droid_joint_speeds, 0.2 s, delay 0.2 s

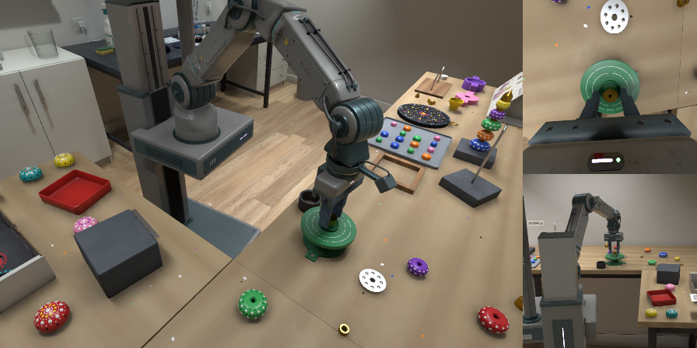R joints 17 40 -11 77 8 63 168, 611 -244 75, 1 0 -100, -30 -95 0, 37. Torso joints 452. Camera 675 -731 525, -35 72 -60, 88 47 6

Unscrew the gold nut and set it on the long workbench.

[0.04, -0.01, 0.06, 0.01, -0.04, -0.01, -0.25, 1.00, 0.000]
